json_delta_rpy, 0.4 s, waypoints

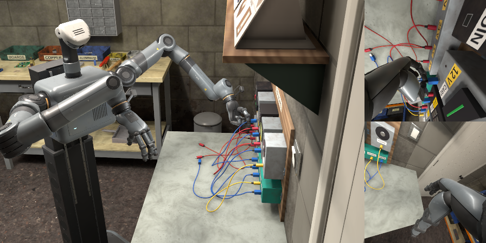R 498 -53 343, 0 0 -100, 100 0 0, 96, tips 17 -13 122, 29 106 123, 6 107 125, -18 107 121. L 517 587 199, 98 -19 -6, 9 12 99, 0, tips 16 -41 105, 25 -55 107, 6 -45 64, -14 -42 57. Base. Camera 1384 -763 1002, -62 64 -45, 73 68 -3

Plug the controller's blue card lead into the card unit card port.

{"right": {"position": {"x": 3.3, "y": 3.0, "z": -1.5}, "rotation": {"roll": -0.2, "pitch": 0.2, "yaw": 0.0}}, "left": {"position": {"x": 10.7, "y": 14.2, "z": 6.4}, "rotation": {"roll": 0.6, "pitch": -0.6, "yaw": 0.1}, "thumb": {"thumb_x": 5.5, "thumb_y": -16.2, "thumb_z": -8.4}, "index": {"index_x": -1.0, "index_y": 17.0, "index_z": -10.3}, "middle": {"middle_x": 0.0, "middle_y": 0.0, "middle_z": -0.1}, "ring": {"ring_x": 0.0, "ring_y": -1.0, "ring_z": -1.0}}, "base": {"forward": 0.1, "left": 0.0, "turn_left": 0.0}}
